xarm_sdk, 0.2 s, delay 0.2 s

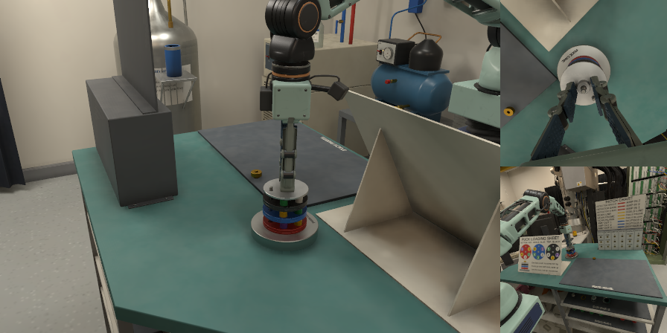R 696 59 123, 0 -1 -100, 46 89 -1, 28. Base. Camera 1080 687 470, -40 -82 -41, -90 44 0
arm.set_servo_cartesian([696.3, 59.4, 123.1, -179.6, 0.3, 152.7])
arm.set_gripper_position(171)
base.move(0.0, 0.0, 0.0)

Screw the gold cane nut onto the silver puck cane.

arm.set_servo_cartesian([696.3, 59.4, 133.0, -179.7, 0.3, 152.7])
arm.set_gripper_position(209)
